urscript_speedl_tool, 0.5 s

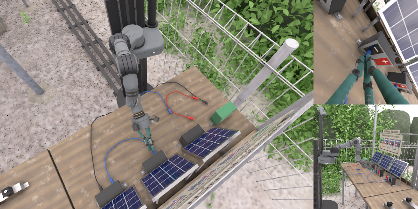R 19 1038 270, 36 60 -71, 43 -78 -44, 9. Base. Camera 1093, 4 88 47, 100 -4 0

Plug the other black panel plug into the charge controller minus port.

speedl(in_tool([-0.001, 0.000, 0.000, 0.01, 0.01, 0.00]), a=5)
rq_move(201)
set_base([0.000, 0.000, 0.000])
